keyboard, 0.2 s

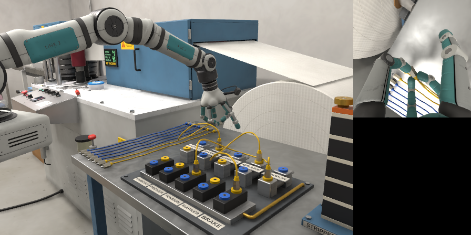R 161 338 1162, 24 97 9, -90 26 -36, 20, tips 0 -17 133, 89 -29 145, 12 14 133, -12 14 133, -89 -29 145. Base. Camera 1189, -1 26 97, 100 3 0

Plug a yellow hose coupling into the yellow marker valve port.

> a3 r29 s15 e5 x15 middle -1 0 0
